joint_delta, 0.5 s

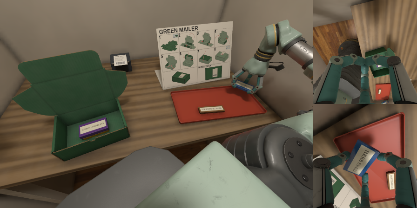R joints 109 105 -98 90 -138 124 18, 236 -680 875, 0 0 -100, -24 97 0, 67, tips 0 -46 146, 34 20 146, -33 20 146. L joints 124 40 -97 84 -117 137 -7, 492 253 1117, 0 0 -100, 100 -5 0, 0, tips 0 8 133, 7 -4 133, -6 -4 133. Torso joints 270. Base. Head -36 49. Camera 87 -48 1303, 53 -39 -75, -59 -81 0

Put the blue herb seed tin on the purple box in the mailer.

R537463471735537528647485t500511498i498493499m501493499 L499500501501500499501500t500497498i496502497m504503497 B500500500 E500500
